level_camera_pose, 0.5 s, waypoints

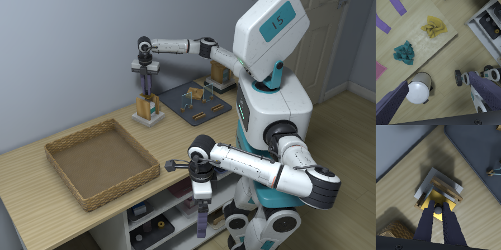R -190 1030 1634, 0 100 0, 98 0 -19, 17. L 47 904 749, 0 100 0, -8 0 100, 128. Base. Camera 1196, 1 60 80, 100 -2 0
R453758659500600500598500481017 L512726437500600500492500600128 B500500500

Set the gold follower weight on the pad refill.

R453761659500600500598500481000
